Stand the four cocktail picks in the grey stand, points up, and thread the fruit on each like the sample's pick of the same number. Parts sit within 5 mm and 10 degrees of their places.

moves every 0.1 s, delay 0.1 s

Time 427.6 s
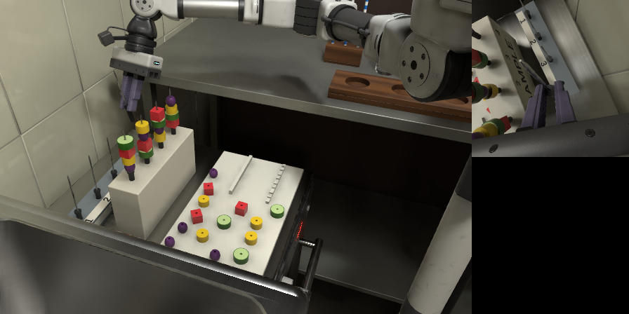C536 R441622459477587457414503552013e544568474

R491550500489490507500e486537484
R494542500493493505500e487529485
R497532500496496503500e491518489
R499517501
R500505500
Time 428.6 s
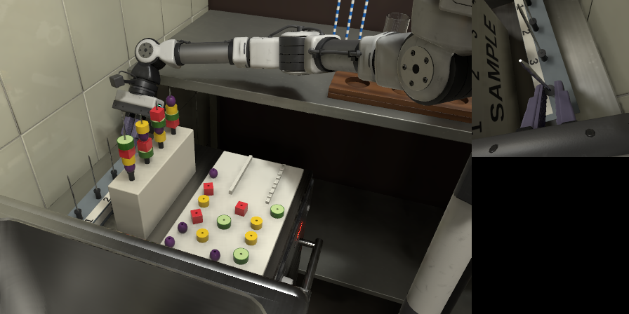C536 R437646459475577441408500539013e537587467

R500510500
R500512500
R500513500
R500510500
R500505500501500500515
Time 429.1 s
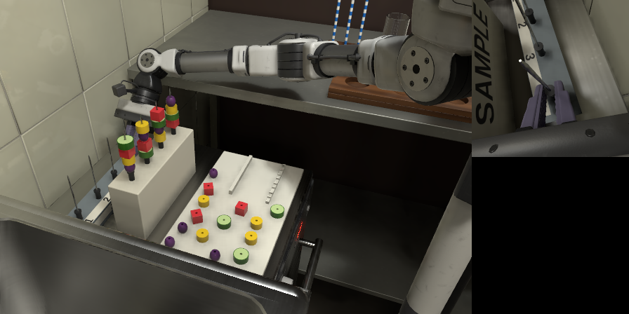C536 R437652459475577441408500539013e537590465

R500502500
R500501500
hold
hold
hold
R500486500
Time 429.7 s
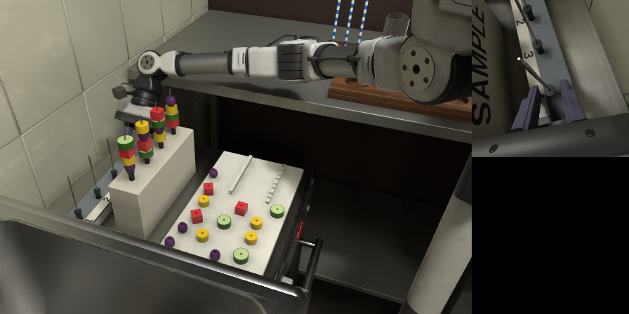C536 R437653459475577442408500539028e536591465

R500469500500500500504e505484509
R500455500
R501449500
R500446500e504475510
R500446500e502472509
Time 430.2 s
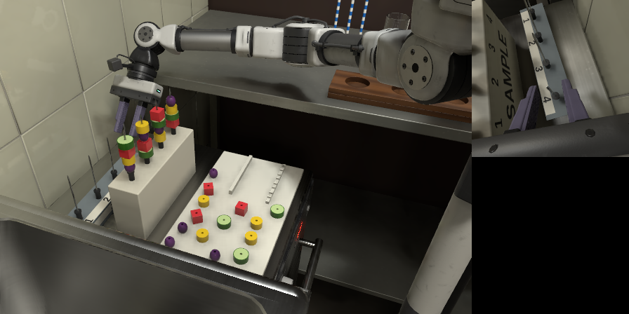C536 R438632459475577442408499539032e539583469

R500445500
R501445498
R505447493500499499500e504475505
R511451487e509476507
R519461477502498499500e517480509
